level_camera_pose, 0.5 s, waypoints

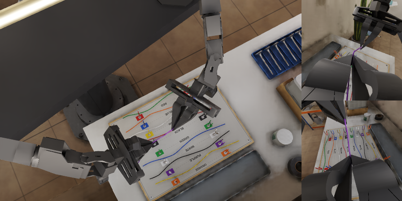R -11 756 112, 71 63 31, 50 -14 -85, 1. L 57 722 156, -46 50 -73, -76 20 62, 1. Camera 1692, -1 95 30, 100 1 0
R497689278571563531550486415001 L514680289454550427424520562001

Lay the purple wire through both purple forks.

R497689278571563531550486415000 L515680289463571441434524571000
